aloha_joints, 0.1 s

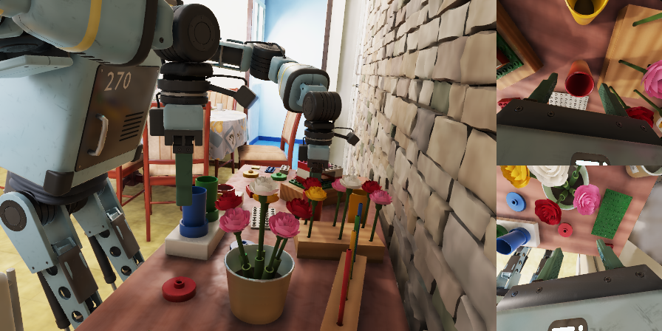R joints 122 69 -111 130 -92 81 -142, 362 -309 212, 0 -1 -100, 36 -93 1, 64. L joints 102 17 -106 76 88 -72 65, 538 93 96, 0 1 -100, 9 -100 -1, 78. Torso joints 468. Base. Camera 549 -764 381, -20 94 -26, 98 22 4
[1.784, 0.305, -1.853, 1.319, 1.539, -1.253, 1.126, 0.71, 2.124, 1.213, -1.930, 2.265, -1.604, 1.414, -2.473, 0.58, 0.468, 0.000, 0.000, 0.000]

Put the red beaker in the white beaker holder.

[1.778, 0.304, -1.854, 1.315, 1.534, -1.247, 1.125, 0.71, 2.124, 1.213, -1.930, 2.265, -1.604, 1.414, -2.473, 0.58, 0.468, 0.000, 0.000, 0.000]
